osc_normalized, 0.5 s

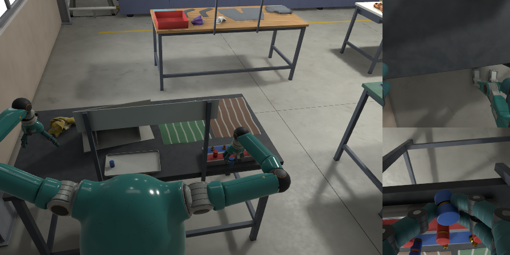R 443 -437 109, 26 5 -96, -16 99 1, 15, tips 0 -17 144, 12 13 146, -12 16 147. L 373 485 266, 13 0 -99, 0 -100 0, 126, tips 0 75 145, 12 -74 147, -12 -74 147. Base. Camera -686 -185 1214, 78 -2 -62, -1 -100 3

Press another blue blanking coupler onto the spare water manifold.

[0.532, 0.057, 0.087, 0.162, -0.007, 0.005, 0.99, 0.000, 0.000, 0.000, 0.000, 0.000, 0.000, 0.000, 0.000, 0.000, 0.000, 0.000, 0.000, 0.000, 0.000, 0.000, -1.00, 0.000, 0.000, 0.000, 0.000, 0.000, 0.000, 0.000, 0.000, 0.000, 0.000, 0.000, 0.000]
